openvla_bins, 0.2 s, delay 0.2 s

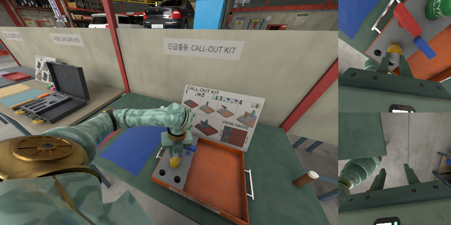R 558 325 125, 0 79 61, 96 17 -22, 50. L 27 178 483, -1 79 61, 99 -6 9, 26. Base. Head 40 38. Camera 562, 0 -79 -62

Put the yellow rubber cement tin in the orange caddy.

128 128 128 128 128 128 117 128 131 130 128 128 128 0 128 128 128 128 128
